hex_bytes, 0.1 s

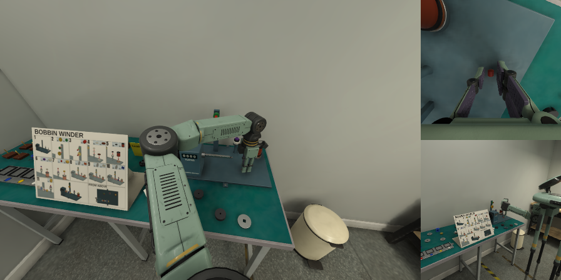R 172 511 487, 0 100 0, 14 0 -99, 24. Base. Camera 555, 0 58 81, 100 0 0

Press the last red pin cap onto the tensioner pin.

7FB801826800800800CBB800800800
